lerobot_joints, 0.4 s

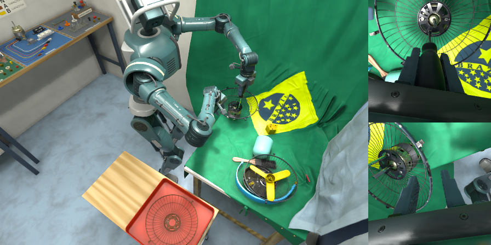R joints 77 40 -103 124 51 -60 -44, 383 -61 896, 28 30 -91, -62 -67 -41, 35. L joints 90 15 -97 81 -89 83 -156, 494 23 972, 0 0 -100, 67 74 0, 29. Torso joints 442. Base. Camera 328 -888 1820, -11 61 -78, 99 14 -4
{"right_j1.pos": 76.7, "right_j2.pos": 40.2, "right_j3.pos": -103.4, "right_j4.pos": 123.9, "right_j5.pos": 51.3, "right_j6.pos": -60.1, "right_j7.pos": -43.9, "right_grip.pos": 31, "left_j1.pos": 89.9, "left_j2.pos": 14.7, "left_j3.pos": -96.7, "left_j4.pos": 80.8, "left_j5.pos": -88.9, "left_j6.pos": 83.1, "left_j7.pos": -156.4, "left_grip.pos": 27, "t1.pos": 441.9, "forward.pos": 0.0, "left.pos": 0.0, "turn_left.pos": 0.0}

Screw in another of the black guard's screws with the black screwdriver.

{"right_j1.pos": 75.2, "right_j2.pos": 38.5, "right_j3.pos": -103.8, "right_j4.pos": 121.5, "right_j5.pos": 49.8, "right_j6.pos": -59.2, "right_j7.pos": -43.7, "right_grip.pos": 31, "left_j1.pos": 91.1, "left_j2.pos": 14.9, "left_j3.pos": -95.9, "left_j4.pos": 81.0, "left_j5.pos": -88.0, "left_j6.pos": 84.4, "left_j7.pos": -152.5, "left_grip.pos": 0, "t1.pos": 441.9, "forward.pos": 0.0, "left.pos": 0.0, "turn_left.pos": 0.0}
